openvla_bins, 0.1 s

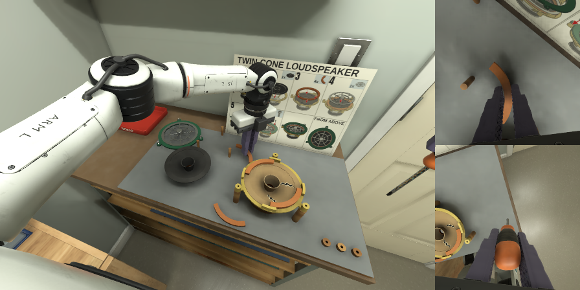R 367 5 257, 0 71 71, 72 49 -49, 29. L 107 18 594, 0 71 71, 90 -31 32, 14. Base. Head 15 45. Camera 477, 0 -71 -71

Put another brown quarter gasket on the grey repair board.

128 128 128 128 128 128 38 128 131 131 128 128 128 16 128 128 128 128 128
